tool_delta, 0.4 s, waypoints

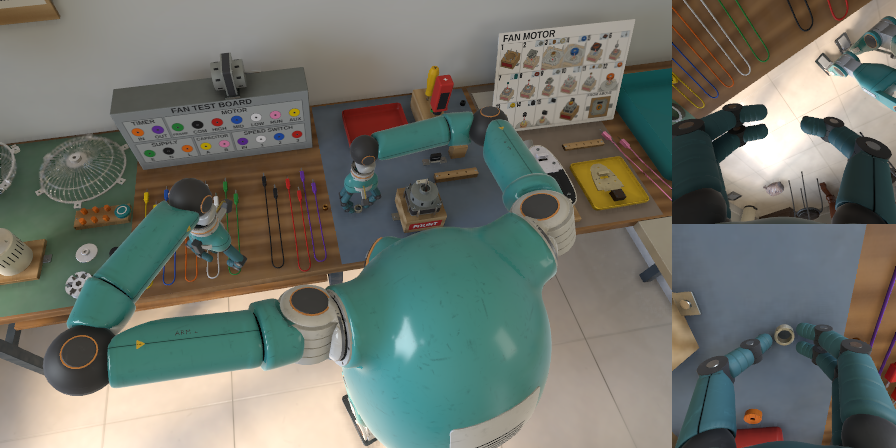R 56 1044 702, -3 100 -1, -99 -3 -16, 26, tips 0 -22 145, 12 21 146, -12 21 146. L -258 866 438, 1 100 -1, 90 -1 -44, 32, tips 0 25 130, 12 -24 131, -12 -24 131. Base. Camera 1068, -1 85 52, 100 1 0

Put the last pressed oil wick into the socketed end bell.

R500500505499499500497t500503500i500498500m500498500 L500500500500500500501t500500500i500500500m500500500 B500500500
